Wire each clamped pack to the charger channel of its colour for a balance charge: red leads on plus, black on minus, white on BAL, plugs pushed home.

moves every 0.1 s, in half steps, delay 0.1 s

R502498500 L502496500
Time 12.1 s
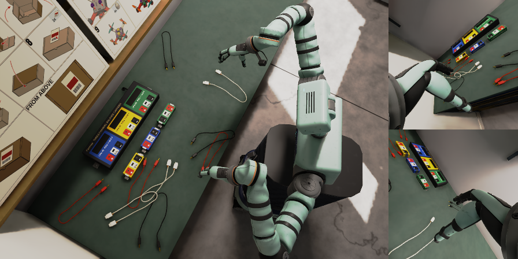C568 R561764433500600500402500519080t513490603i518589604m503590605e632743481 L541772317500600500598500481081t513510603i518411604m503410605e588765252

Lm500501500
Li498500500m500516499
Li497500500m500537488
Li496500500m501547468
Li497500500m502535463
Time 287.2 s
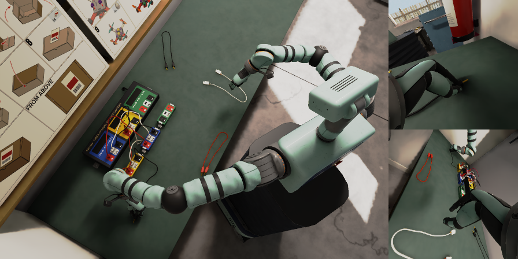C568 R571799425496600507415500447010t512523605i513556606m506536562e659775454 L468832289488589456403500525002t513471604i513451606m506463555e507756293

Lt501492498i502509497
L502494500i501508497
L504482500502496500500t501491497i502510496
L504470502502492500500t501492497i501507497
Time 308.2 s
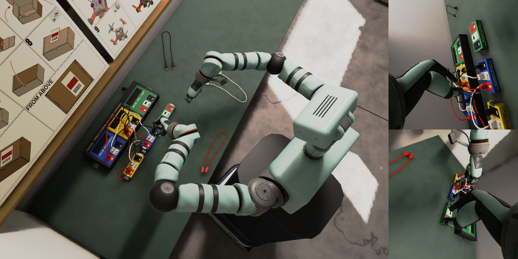C568 R522799408492600505432498427010t512523605i513556606m506536562e609770437 L484799369439577481529500404008t513476605i513446605m505463562e499731291

R489496464476496519500e508526496
R487488454467498527500e514538494
R485478446459502535500e520548492
R483464446449508541500e524556489
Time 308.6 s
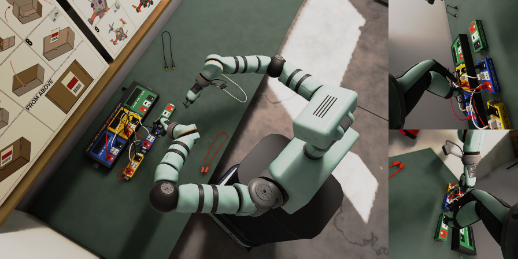C568 R519798400479597488435477428010t512523605i513556606m506536562e611775437 L484800369439577481529500404008t513476605i513446605m505463562e499731291

R485450456439514543500e530564485
R487438476433524544500e535570479
R492432502427536544500e541574475
R499432534421546538500e547576469
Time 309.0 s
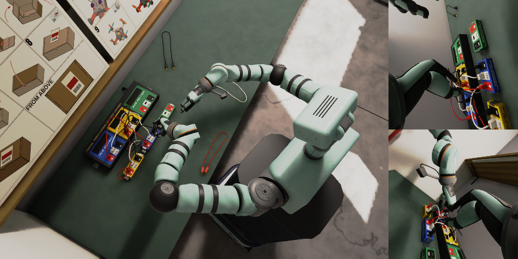C568 R514787389448572455443431456010t512523605i513556606m506536562e618788434 L485799369439577481529500404008t513476605i513446605m505463562e499731291

R506444570419556532500e549576461
R518468602417564522500e553576455
R533498625418568510500e555574449
R549532633420570500500e557568445
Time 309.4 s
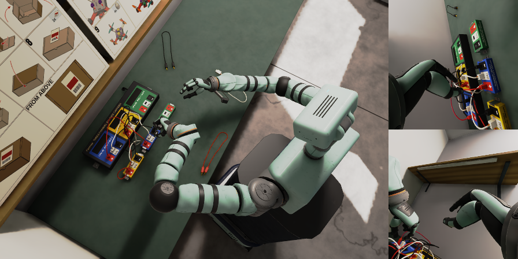C568 R514775408412522457461415536010t512523605i513556606m506536562e633807426 L485800369439577481529500404008t513476605i513446605m505463562e499731291

R561566630424570490500e555560443
R575592618430568480500e553552443
R586610596437560472500e551544445
R588614570443552469500e547534449
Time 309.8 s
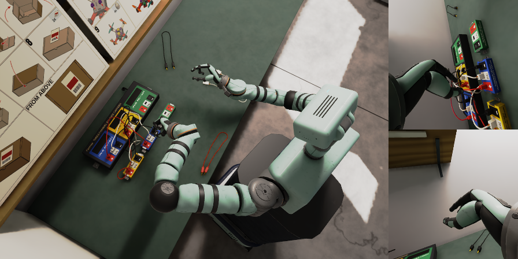C568 R528791436402520495487454588010t512523605i513556606m506536562e646818415 L485799369439577481529500404008t513476605i513446605m505463562e499731291

R589612548449546469500e541528453
R585600528457536469500e535522459
R574584514465528471500e529516467
R560564505473520475500e521510474
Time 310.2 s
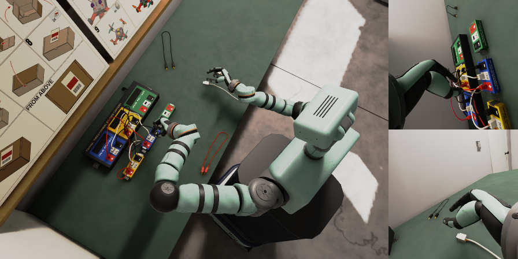C568 R547816446411544513509489599010t512523605i513556606m506536562e655823406 L485799369439577481529500404008t513476605i513446605m505463562e499731291

R544544501480514482500e514508480
R528524499490508490500e506504488
R512508498
hold
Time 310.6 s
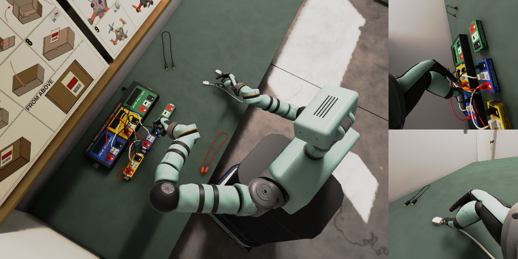C568 R555825447417555515517500599010t512523605i513556606m506536562e657824403 L485799369439577481529500404008t513476605i513446605m505463562e499731291

hold
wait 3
R500496498
hold
hold
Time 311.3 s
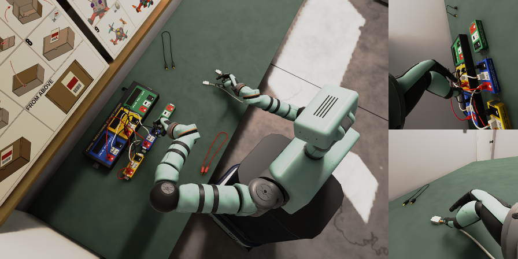C568 R555825446418555515517500598010t512523605i513556606m506536562e657824403 L485799369439577481529500404008t513476605i513446605m505463562e499731291

hold
R486504502t500496500i500504500
R470512505
R466516507500498498500t500496500
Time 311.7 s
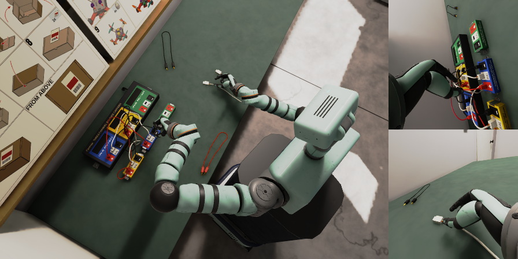C568 R552827447418555515517500598014t512521605i513558606m506536562e654824403 L485799369439577481529500404008t513476605i513446605m505463562e499731291

R468516507
R474516505
R484516502
R490512500e492496510
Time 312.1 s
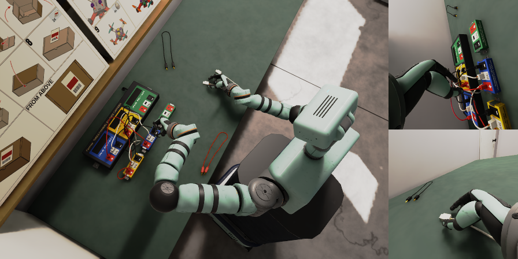C568 R546831448418556514517499599016t512519605i513559606m505536562e649823404 L484800369439577481529500404008t513476605i513446605m505463562e499731291

R496508500
R500506502
R502500500498500500500
R502498500
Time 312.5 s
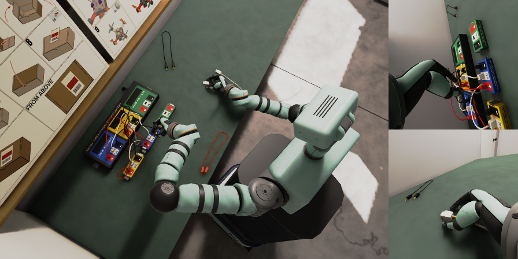C568 R545833448418556514516500599017t513519605i513559606m505536562e648822405 L485799369439577481529500404008t513476605i513446605m505463562e499731291

hold
Rt500504500i500496500
Rt500506500i500494500
Ri500493500
Rt499505500i500493500
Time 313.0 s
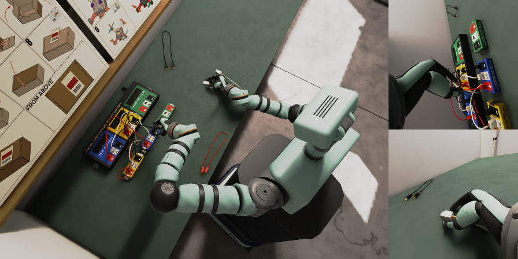C568 R545833449418556514517500599011t513522605i513556606m505536562e648822405 L485799369439577481529500404008t513476605i513446605m505463562e499731291

Rt499504500i500492500
Rt499505500i500492499
Rt500503499i501494498
Rt501510497i502488496m500500498
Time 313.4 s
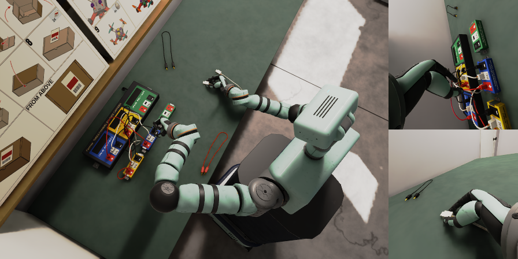C568 R545833449418556514517500599006t513525605i513551607m505536562e648822405 L485799369439577481529500404008t513476605i513446605m505463562e499731291

Rt501517494i503483493m500500497
Rt501516495
Rt501517494i503483493m500500497
Rt501518494i503482493
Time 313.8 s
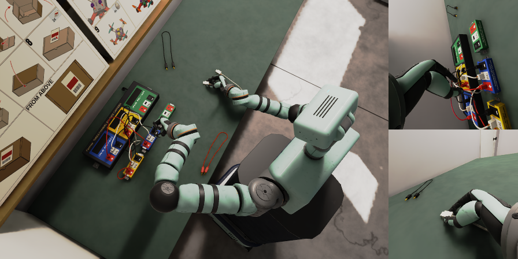C568 R545833449418556514517500599004t513526605i513550606m506536559e648822405 L485799369439577481529500404008t513476605i513446605m505463562e499731291

Rm500500497
Rt501516495i503484494
Rt501518494i503482493m500500497
R502496500
R502478498t501516494i503484493m500500498
R502456496500498500500t501514495i503486494m500500498
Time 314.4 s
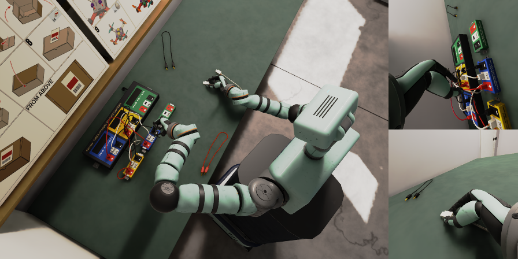C568 R545832449418556514517500599005t513526605i513550606m506537555e648822405 L485799369439577481529500404008t513476605i513446605m505463562e499731291

R502446494500490496500t501509497i502491497m500501498
R504442492500482490500t500508498i501492498e499486534
R502448490500474486500
R500456486498468482500i501491497
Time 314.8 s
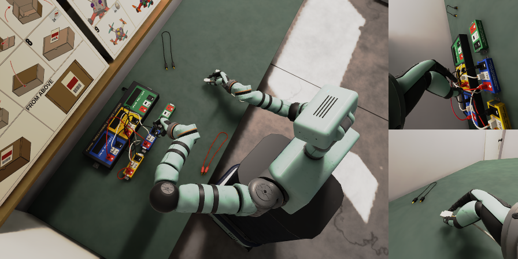C568 R545821447420560506507500600006t513525604i513550606m506537553e648820411 L485799369439577481529500404008t513476605i513446605m505463562e499731291

R500462484500468482500t501509498i501490497
R498468484502468482500t502511497i502488496
R496474482502468482500t501509497i501492497
R496476480502466482500t501511497i502490497e495468546
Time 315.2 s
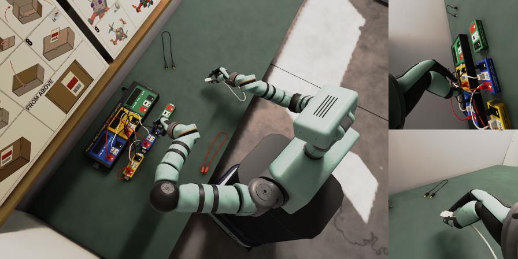C568 R545814443430571488482499598006t513525605i513550606m506538553e647815420 L485799369439577481529500404008t513476605i513446605m505463562e499731291

R494478480504466484500t501509497i502492497e493466546
R492482480506468484500t501510497i502490496e487468538
R491484478506468484500t501512497i501488496
R491484476506468484500t501510498i501490497
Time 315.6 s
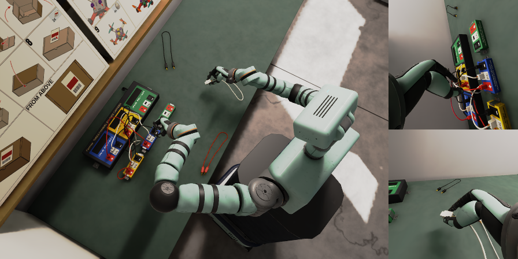C568 R544811439443579476461499592006t513525604i514550606m506538553e645809427 L485799369439577481529500404008t513476605i513446605m505463562e499731291

R491486476508468484500t501512497i502488496
R489488476510468484500t501510497i502489496
R487488476510468486500t501508498i501491497
R485488474510466486500t501509497i501490497
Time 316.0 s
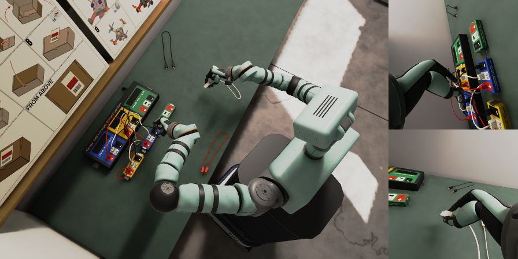C568 R541809432462588470437500578006t513525605i513550606m506538553e639801434 L485799369439577481529500404008t513476605i513446605m505463562e499731291

R485490474512468486500t501509498i501492498
R485492474514468488500t501509497i502491497
R485492474514468490500t501508498
R483492474514468490500i501491497
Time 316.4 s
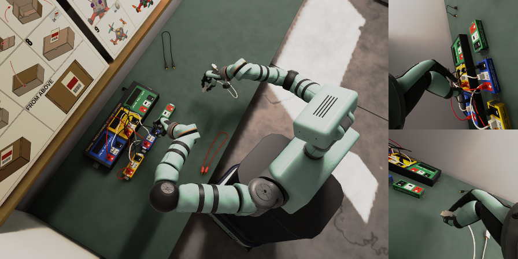C568 R538808427477593471421500562006t513526604i513551606m506538553e634797436 L485799369439577481529500404008t513476605i513446605m505463562e499731291

R481492474514468490500
R481492474516468492500
R481492474516468494500
R481494474516468494500
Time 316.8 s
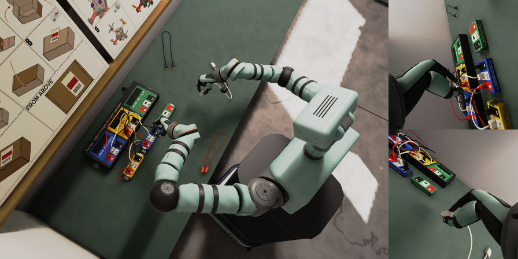C568 R533807421492598480407500537006t514525604i513550606m506538553e625791436 L485799369439577481529500404008t513476605i513446605m505463562e499731291

R481496474518468494500
R481496476518468496500
R479496475516468498500
R477496475516468500500
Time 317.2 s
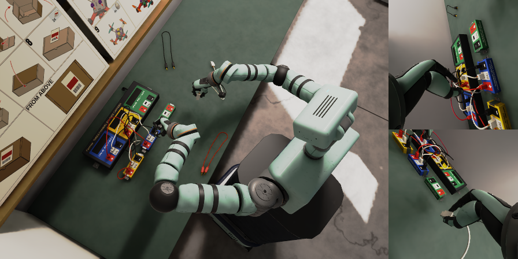C568 R528807416499600492401500513006t514525604i513550606m506538553e618787435 L485799369439577481529500404008t513476605i513446605m505463562e499731291

R479496475518468500500
R479496477518468500500
R477498477518468502500
R474498479518468504500
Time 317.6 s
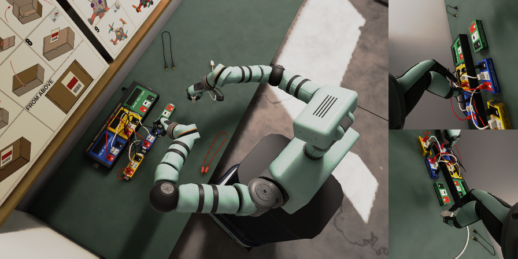C568 R523807411500600506401500488006t514525604i513550606m506538553e612785432 L485799369439577481529500404008t513476605i513446605m505463562e499731291

R476500481518468504500
R476500479518468506500t500510497
R474500481516468506500t500509498
R474500483516468508500
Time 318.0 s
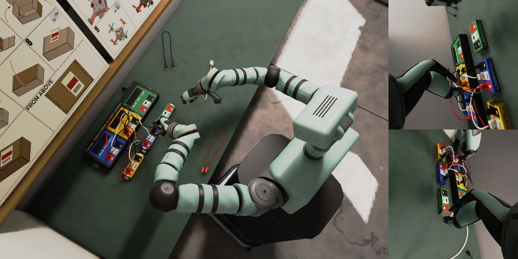C568 R516807407493598518407500463006t513525604i513550606m506538553e607783429 L484799369439577481529500404008t513476605i513446605m505463562e499731291

R474500485516468510500t501511497i502490497
R474502485516468510500t501513496i502488496
R474502487514468510500t501511497i502490497
R472504489514468512500t501512496i502488496
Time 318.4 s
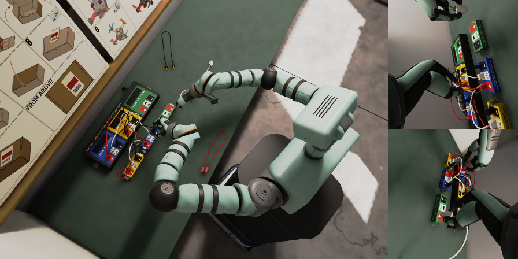C568 R509808404481594527419500441005t513526604i513550606m506538553e603782426 L484799369439577481529500404008t513476605i513446605m505463562e499731291

R472506493514468512500t501514496i502486495
R472506493514468512500t501515495i502484494
R472508495512468514500t501517494i502482493
R474512497510468516500i503482493
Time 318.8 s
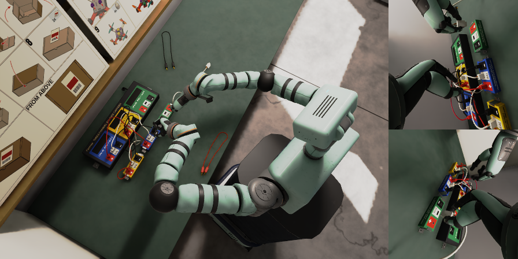C568 R502810403465589529436500423005t513526604i513550606m506538553e600782422 L484799369439577481529500404008t513476605i513446605m505463562e499731291

R478514501510472514500
R480516502508478512500
R484522504504486508500t501515495i503484494
R488526502t501509497i502490496
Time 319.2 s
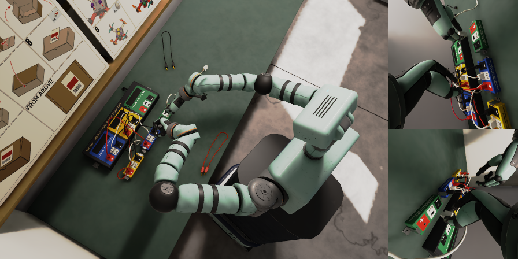C568 R495815403451583526452500412005t513526604i513550606m506537553e598783419 L484799369439577481529500404008t513476605i513446605m505463562e499731291

R494518502t500507498i501491497
Rt500508498
R504498500i501492498
hold
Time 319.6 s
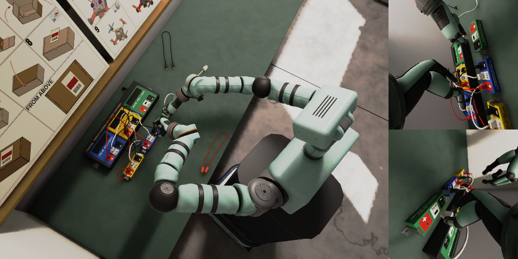C568 R494818403451583526453500412006t513525604i513550606m506538553e597783417 L484800368439577481529500404008t513476605i513446605m505463562e499731291

hold
hold
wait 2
R506496500
hold
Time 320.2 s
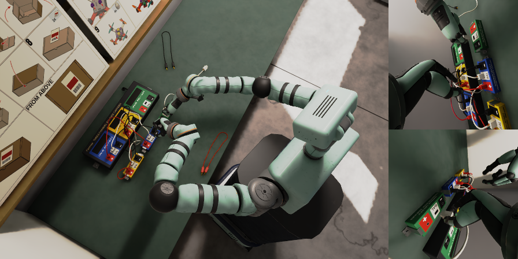C568 R494818403451583526453500412006t513526604i513551606m506538553e597783417 L484800369439577481529500404008t513476605i513446605m505463562e499731291

R504496500
hold
hold
R506504498496500506500t501507498
R510512498490498510500i501493498m500500501
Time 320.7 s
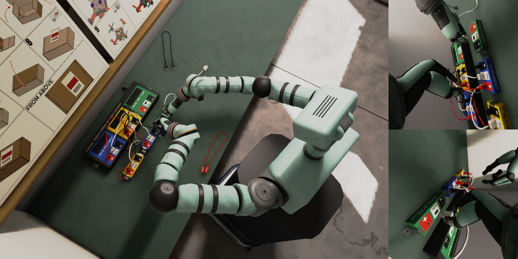C568 R494819403449583525453498412006t513526604i513551606m506537553e598784417 L484799368439577481529500404008t513476605i513446605m505463562e499731291

R510512500494498508500t501506498
R506510500498500504500m500500502
R502506500498502502500i501494498
R502504498498504500500t500506499
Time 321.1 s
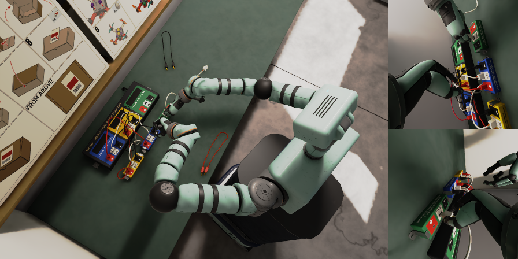C568 R495822403446581522453493412006t513525604i513551606m506537554e600788417 L485799369439577481529500404008t513476605i513446605m505463562e499731291

R504504498496506502500m500500501
R504504500496508502500t500505499
Rt501506499
Rt502507498i501493498
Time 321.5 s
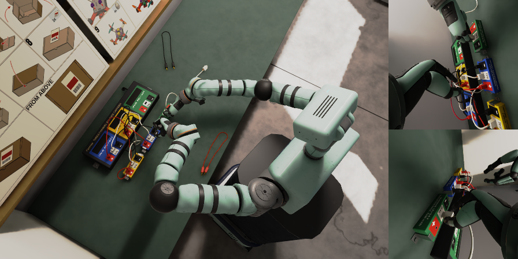C568 R495823403447582522450490414006t512525604i513551606m506537555e601789417 L485799368439577481529500404008t513476605i513446605m505463562e499731291

R502500500498500500500t502508498i501492498
Rt502509498i501491498m500500499
Rt502510497i502490497m500500498
Rt502511497i502489496
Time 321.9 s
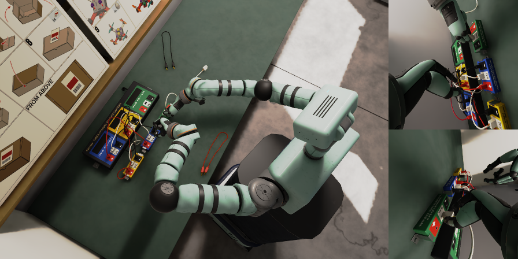C568 R495823403447582521450490414005t512526604i513550606m506537555e601789417 L485799369439577481529500404008t513476605i513446605m505463562e499731291

hold
Ri502489496
R502502500
R502504502500502502500
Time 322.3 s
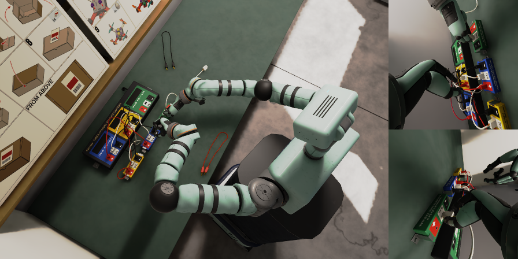C568 R495823403447582521450489414005t512526604i514550606m506537553e601789417 L485799368439577481529500404008t513476605i513446605m505463562e499731291

R502508502498506502500
R504510502496508502500
R504512502496506502500
R504512502496506500500t504511497m500501499
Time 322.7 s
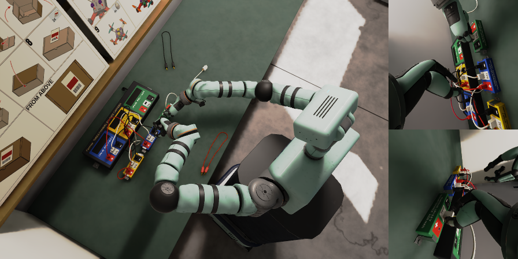C568 R495824403446581522446486417005t511527604i514551606m506537553e602791416 L485799368439577481529500404008t513476605i513446605m505463562e499731291

R504512504496506500500
R502514504496506502500
R502516504496506502500
R502516504t507509498
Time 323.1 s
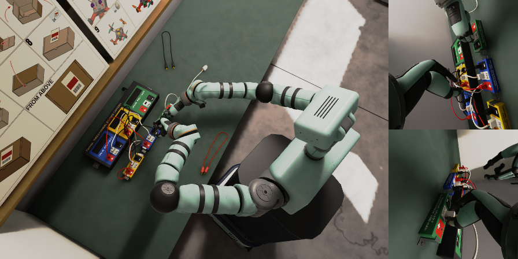C568 R495825403445581522443483420005t510528603i514552606m506538553e603792416 L485799368439577481529500404008t513476605i513446605m505463562e499731291

R502514504498502498500
hold
hold
R502504502t504504499i500493498
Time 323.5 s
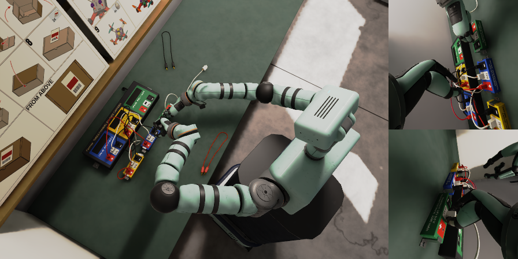C568 R495825403446581521442482421004t510528603i514552606m506538553e603793416 L485799368439577481529500404008t513476605i513446605m505463562e499731291

R504500500500500500500t500499500i500499500
R504500500i500501500
R504498500t500499500i500502500
R510490498t501498500i500502500
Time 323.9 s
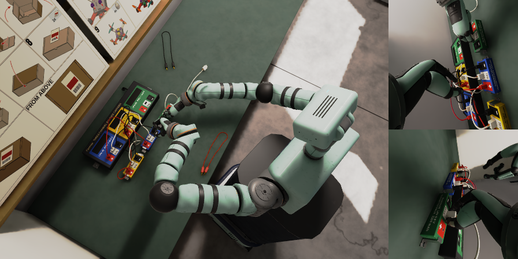C568 R495825403446581521442482421007t509526603i513554606m506538553e603793416 L484800369439577481529500404008t513476605i513446605m505463562e499731291

R514480494
R518468494
R522460495t501500500i500502499m500499502
R524452493t502499501i500501500m500499505
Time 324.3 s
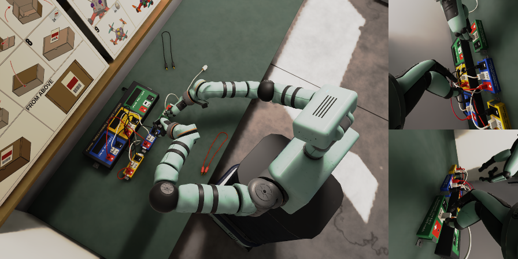C568 R498820402446581522442482421009t510525603i513555606m506538553e606793419 L484799369439577481529500404008t513476605i513446605m505463562e499731291

R522450493t502499501i500501500e509486524
R514466494t502499501m499500505
Rm499501503
R504496498i500499499m500500502
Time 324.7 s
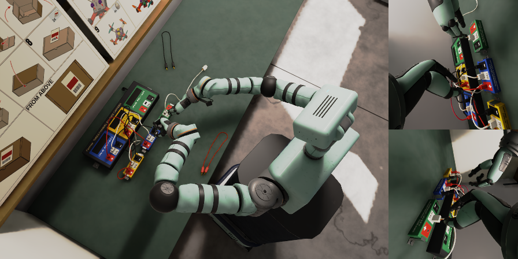C568 R501813401446581521442482421010t512524604i513556606m505537559e607791423 L485799369439577481529500404008t513476605i513446605m505463562e499731291

Rm500500502
hold
R506494500m500500502
R518476496502496500500
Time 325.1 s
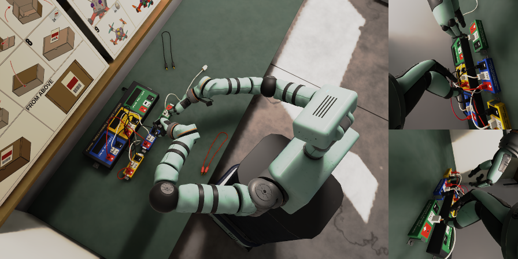C568 R501813400446581521442482421010t512524605i513555605m505537561e608791423 L484799369439577481529500404008t513476605i513446605m505463562e499731291

R534454493506490500500
R550436489508486502500m500499501
R560426487508484500500
R564420488508482500500
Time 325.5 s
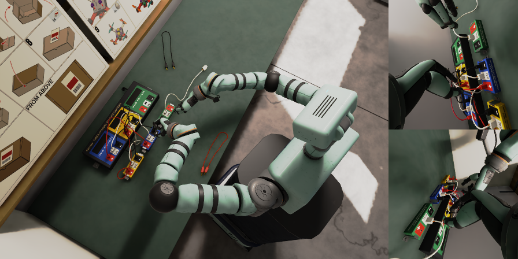C568 R509802399443580521449486415010t512524605i513555605m505537562e611789428 L484799369439577481529500404008t513476605i513446605m505463562e499731291

R564418486508482500500
R564416486508482500500
R564416486508482500500
R564416486510482500500
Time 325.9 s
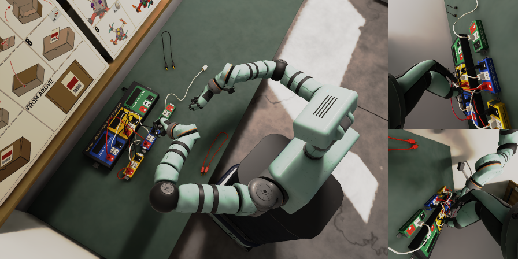C568 R523784396440578519460491409009t512524605i513555605m505536562e616781437 L485799369439577481529500404008t513476605i513446605m505463562e499731291

R562418485510482500500
R556428487508484498500e509452522
R548438489506486498500
R536450493504488500500
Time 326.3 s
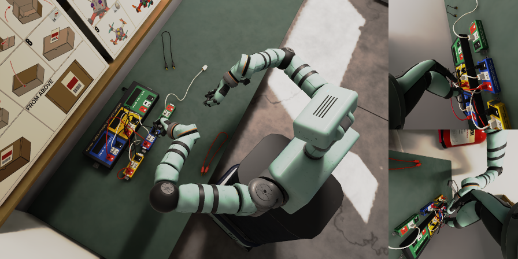C568 R535768393438577517472498404009t512524605i513555605m505536562e619769444 L485799369439577481529500404008t513476605i513446605m505463562e499731291

R526464495502492500500
R516480496
R508490498500498500500
hold
